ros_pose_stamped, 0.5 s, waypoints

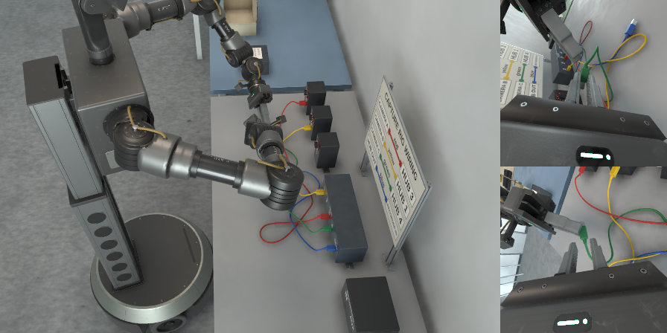R 506 -37 944, 36 66 -66, 43 -75 -51, 25. L 536 7 927, -9 -90 -42, -25 43 -87, 13. Base. Camera 68 -1086 2139, 22 59 -78, 94 -35 0
right_pose: {position: {x: 0.5061, y: -0.0367, z: 0.9440}, orientation: {x: -0.900, y: -0.148, z: -0.254, w: 0.323}}
right_gripper: {position: 0.0247}
left_pose: {position: {x: 0.5364, y: 0.0067, z: 0.9271}, orientation: {x: 0.081, y: -0.838, z: 0.529, w: 0.107}}
left_gripper: {position: 0.0127}
base: {forward: 0.0000, left: 0.0000, turn_left: 0.000}

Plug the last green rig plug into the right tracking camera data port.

right_pose: {position: {x: 0.5194, y: -0.0162, z: 0.9232}, orientation: {x: -0.901, y: -0.148, z: -0.255, w: 0.318}}
left_pose: {position: {x: 0.5364, y: 0.0077, z: 0.9268}, orientation: {x: 0.083, y: -0.838, z: 0.529, w: 0.110}}
left_gripper: {position: 0.0000}
